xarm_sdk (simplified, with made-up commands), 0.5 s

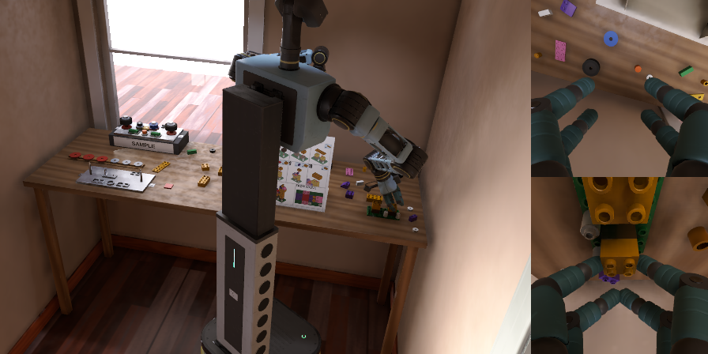R 471 -248 854, 32 -42 -85, 81 58 2, 26, tips 18 -21 130, 19 21 130, -19 6 126, -19 -6 126. L 448 200 1124, 0 0 -100, -79 61 0, 47, tips 19 31 131, 19 -32 131, -19 -31 131, -19 31 131. Base. Camera -1069 -1020 1904, 62 60 -50, 72 -69 5
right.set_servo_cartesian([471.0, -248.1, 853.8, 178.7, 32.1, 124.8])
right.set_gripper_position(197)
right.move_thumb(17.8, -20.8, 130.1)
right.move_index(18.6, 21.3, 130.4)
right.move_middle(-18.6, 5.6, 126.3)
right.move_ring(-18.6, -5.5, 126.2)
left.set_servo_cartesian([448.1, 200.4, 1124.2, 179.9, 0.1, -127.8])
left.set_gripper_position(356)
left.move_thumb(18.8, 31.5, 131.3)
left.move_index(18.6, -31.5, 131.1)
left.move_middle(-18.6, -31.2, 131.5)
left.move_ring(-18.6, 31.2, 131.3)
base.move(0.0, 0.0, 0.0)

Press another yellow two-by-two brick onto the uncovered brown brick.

right.set_servo_cartesian([470.5, -248.5, 871.4, 178.9, 32.3, 124.9])
right.set_gripper_position(386)
right.move_thumb(18.8, -32.2, 131.2)
right.move_index(18.6, 32.4, 131.0)
right.move_middle(-18.6, 28.8, 130.7)
right.move_ring(-18.6, -28.7, 130.7)
left.set_servo_cartesian([449.1, 199.6, 1124.3, 179.8, 0.1, -127.8])
left.set_gripper_position(360)
left.move_thumb(18.7, 30.6, 131.4)
left.move_index(18.6, -32.2, 131.1)
left.move_middle(-18.6, -31.4, 131.5)
left.move_ring(-18.6, 31.0, 131.3)
